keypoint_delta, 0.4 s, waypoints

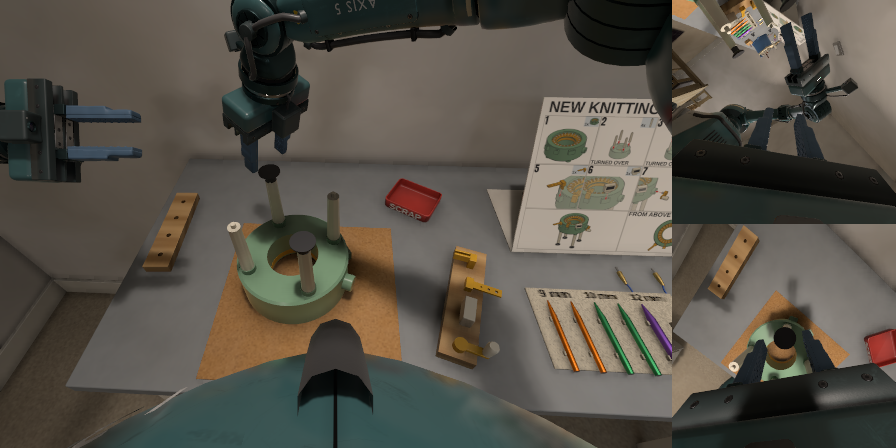R -109 312 417, -20 96 18, 64 -1 77, 50. L -246 220 331, 100 0 0, 1 -70 71, 30. Base. Head 0 49. Camera 552, 0 75 66, 100 0 0

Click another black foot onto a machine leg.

R500473501500500498500501498 L500500500501500500501500500 B500500500
